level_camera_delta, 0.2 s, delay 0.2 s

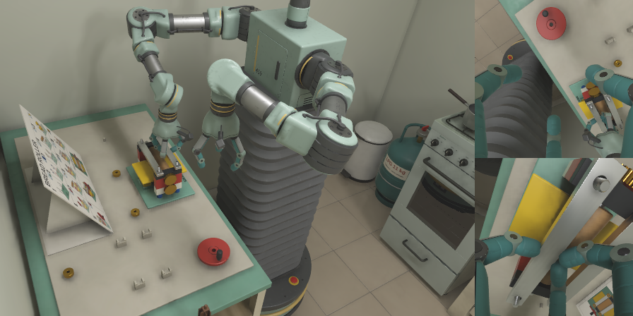R -163 892 1092, -5 100 0, -86 -4 -50, 17, tips 0 -23 132, 8 10 128, -7 10 128. L 14 674 819, 0 100 0, -87 0 -50, 78, tips 0 47 146, 40 -24 147, -41 -23 147. Base. Camera 1847, 6 63 77, 100 -9 0

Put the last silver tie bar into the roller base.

R500506500500500500486t500510494i499494497m501493497 L501500500500500500501t500500500i500500500m499500500 B500500500
